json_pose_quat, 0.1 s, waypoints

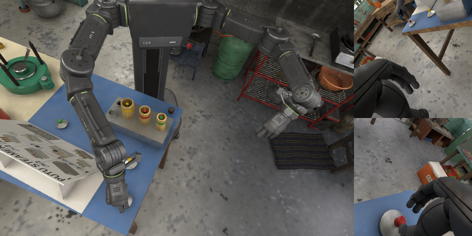R 731 -228 60, 0 0 -100, 100 0 0, 26, tips 13 21 104, 20 60 105, 5 60 105, -8 33 55, -18 33 50. L 605 320 152, 0 0 -100, -42 91 0, 32, tips 13 -17 105, 20 -62 105, 5 -62 105, -8 -34 56, -18 -33 50. Base. Camera 869 -176 805, -48 23 -84, 22 97 14
{"right": {"position": [0.731, -0.228, 0.060], "rotation": [0.001, -0.706, -0.708, 0.002], "gripper": 0.026, "thumb": [0.013, 0.021, 0.104], "index": [0.020, 0.060, 0.105], "middle": [0.005, 0.060, 0.105], "ring": [-0.008, 0.033, 0.055], "little": [-0.018, 0.033, 0.050]}, "left": {"position": [0.605, 0.320, 0.152], "rotation": [0.001, -0.213, 0.977, 0.002], "gripper": 0.032, "thumb": [0.013, -0.017, 0.105], "index": [0.020, -0.062, 0.105], "middle": [0.005, -0.062, 0.105], "ring": [-0.008, -0.034, 0.056], "little": [-0.018, -0.033, 0.050]}, "base": [0.000, 0.000, 0.000]}

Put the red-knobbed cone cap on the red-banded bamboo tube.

{"right": {"position": [0.731, -0.228, 0.035], "gripper": 0.024, "thumb": [0.012, 0.023, 0.105], "index": [0.020, 0.059, 0.105], "middle": [0.005, 0.059, 0.105], "ring": [-0.008, 0.034, 0.056], "little": [-0.017, 0.033, 0.050]}, "left": {"position": [0.605, 0.319, 0.153], "thumb": [0.013, -0.017, 0.104], "middle": [0.004, -0.062, 0.105]}, "base": [0.000, 0.000, 0.001]}
